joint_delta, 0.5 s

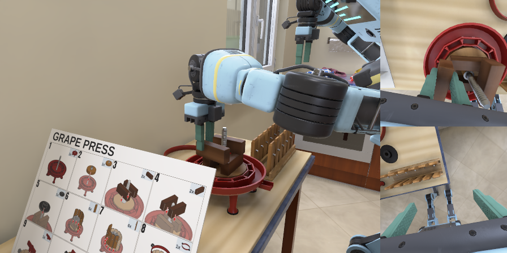R joints 159 32 -89 99 -53 105 -107, 413 -130 1175, 0 0 -100, 0 -100 0, 110. L joints 141 62 -104 93 100 -95 20, 522 406 981, 0 1 -100, -17 -99 -1, 25. Torso joints 367. Base. Camera 149 1008 1264, 55 -78 -31, -82 -57 -1

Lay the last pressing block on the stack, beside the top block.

L497469508521511508652475 B500500500
